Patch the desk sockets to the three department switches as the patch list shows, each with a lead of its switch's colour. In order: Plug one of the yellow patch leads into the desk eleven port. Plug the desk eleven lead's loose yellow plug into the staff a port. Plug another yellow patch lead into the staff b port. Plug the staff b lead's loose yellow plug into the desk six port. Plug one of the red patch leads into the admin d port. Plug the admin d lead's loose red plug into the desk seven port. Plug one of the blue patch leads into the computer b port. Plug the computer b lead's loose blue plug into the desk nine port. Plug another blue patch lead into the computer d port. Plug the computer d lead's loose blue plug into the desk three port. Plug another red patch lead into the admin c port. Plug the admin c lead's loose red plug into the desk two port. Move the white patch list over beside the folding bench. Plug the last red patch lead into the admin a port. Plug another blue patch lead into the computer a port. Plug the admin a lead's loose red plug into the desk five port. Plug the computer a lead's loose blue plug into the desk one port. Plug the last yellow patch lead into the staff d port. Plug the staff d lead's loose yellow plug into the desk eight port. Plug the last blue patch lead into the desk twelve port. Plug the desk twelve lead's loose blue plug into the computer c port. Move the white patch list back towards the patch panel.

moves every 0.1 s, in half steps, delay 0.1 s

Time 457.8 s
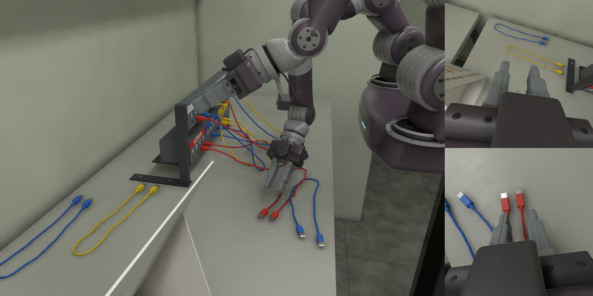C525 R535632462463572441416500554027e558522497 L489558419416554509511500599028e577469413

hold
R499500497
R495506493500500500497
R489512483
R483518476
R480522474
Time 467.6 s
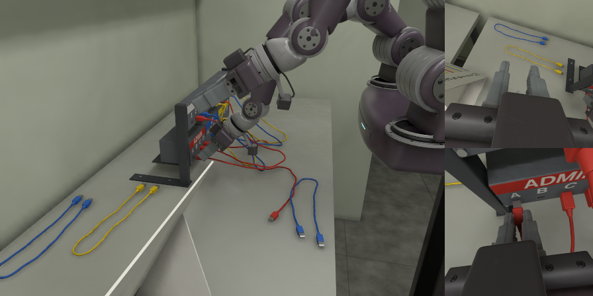C525 R484625499433572516523500597014e553521495 L489558420416554509511500599028e578469413

R489496503
hold
hold
hold
R492496503
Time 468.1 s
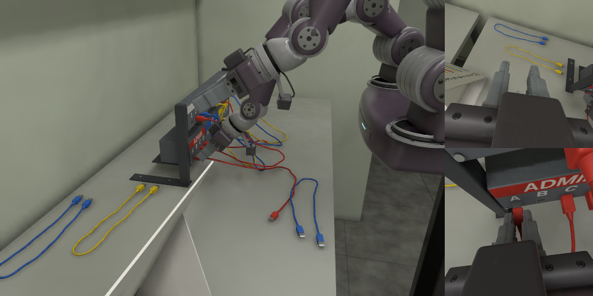C525 R483625500433572517523499597014e553522495 L489558420416554510511500599028e578469413

R487498504
R483500507
R478500507
R478498507
R479494505
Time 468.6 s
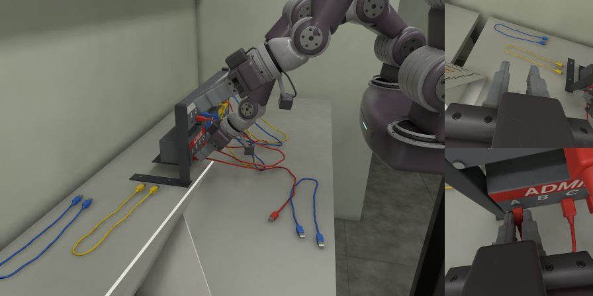C525 R481625500433572516523500597014e552523496 L490558419416553510511500599028e577469413

R482496504
R482498504
hold
hold
hold
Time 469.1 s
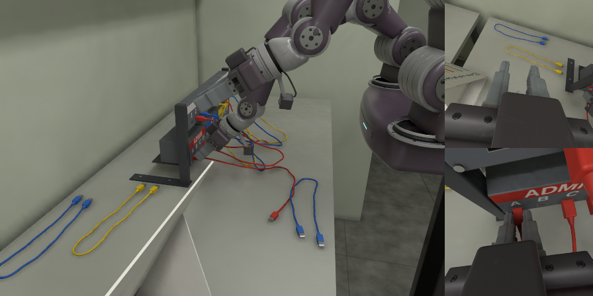C525 R481625500433572516523500597014e552523496 L490558419416553510511500599028e577469413

R481496506
hold
R478494507
R478492507
R477494506
R475496505
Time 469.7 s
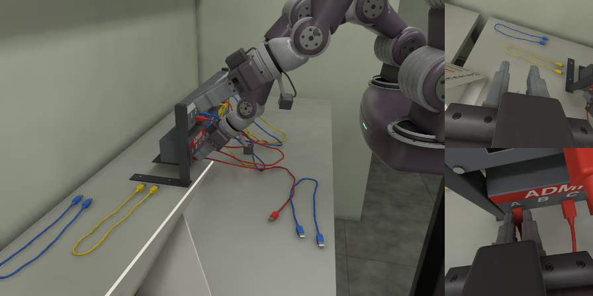C525 R481625500433573516523500597014e552523496 L490558419416553510511500599028e577469413

R477498506
R476500508 L495502502500500500500
R476498508
R476496508
hold
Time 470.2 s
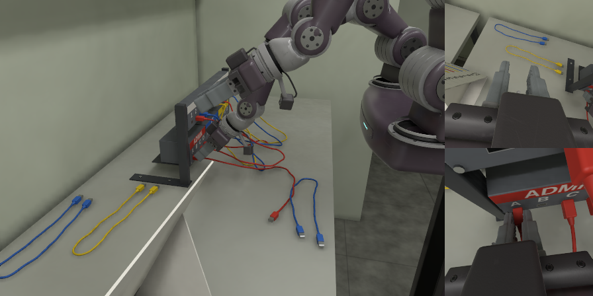C525 R481625500433573516523500597014e551523496 L490558419416553510511500599028e577469413

hold
R477496506
R482496504
R489496503
R495496502500500504500
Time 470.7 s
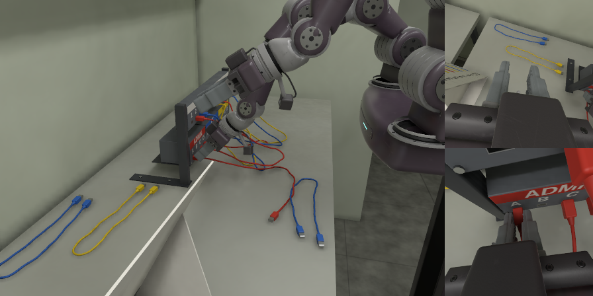C525 R481625500433573516524500597014e552523496 L490558419416553510511500599028e577469413

R500496500501500503510
R502496501
hold
R504498500499500502500
hold
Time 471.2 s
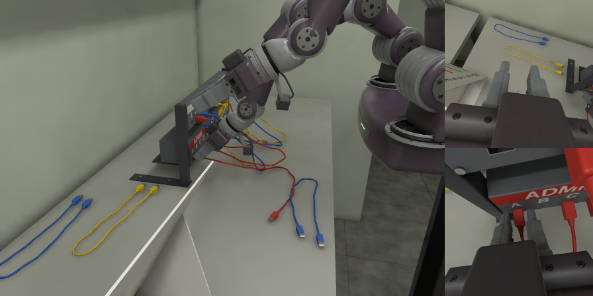C525 R481625500433572517524499597024e552522495 L489558420416554510511500599028e577469413

R504492500
R506484501
R513470498
R521454495499500497503
R540438492498500490500
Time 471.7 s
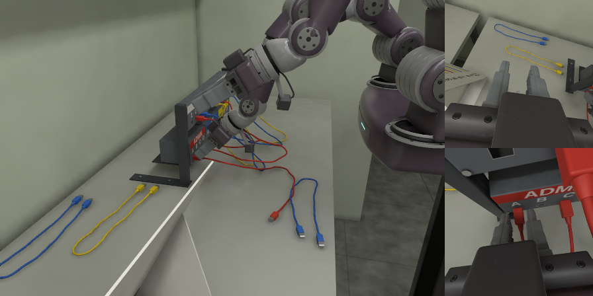C525 R482622500432572516524500597024e553519495 L489558420416553510511500599028e577469413

R557428487496500487500
R562430485497500485500
R557440487497500485500
R540456489497500489500
R525474495497502492500
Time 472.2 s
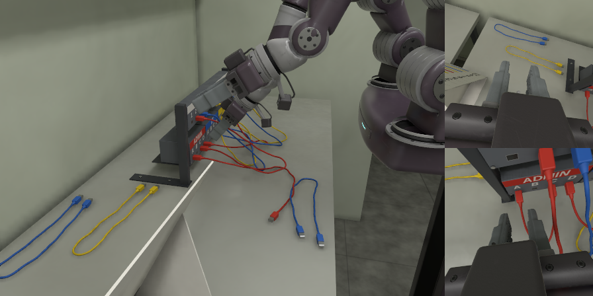C525 R495605496440579514523500597027e563499494 L489558419416553510511500599028e577469413

R513488500
hold
hold
hold
R503498499
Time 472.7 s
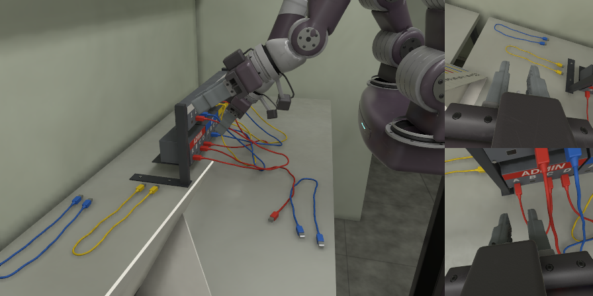C525 R498601496443581514524500597027e566495494 L489558420416553510511500599028e577469413

hold
hold
R502500501500498500500
R507502495500492500500
R514506487499486502500
